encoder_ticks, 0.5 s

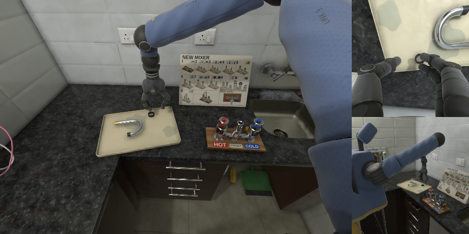R joints 115 12 -122 95 -62 22 86, 779 31 88, -1 0 -100, 7 100 0, 45, tips 0 -35 176, 15 33 178, -15 33 178. Torso joints 659. Base. Head -6 44. Camera 139 -11 619, 71 -7 -70, -10 -99 0
3351,2181,663,3134,1344,2298,3028,45,0,-35,176,15,33,178,-15,33,178,659,0,0,2048,1981,2547

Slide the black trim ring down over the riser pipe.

3317,2140,654,3082,1365,2281,2985,45,0,-35,176,15,32,177,-15,33,178,660,0,0,2048,1983,2547
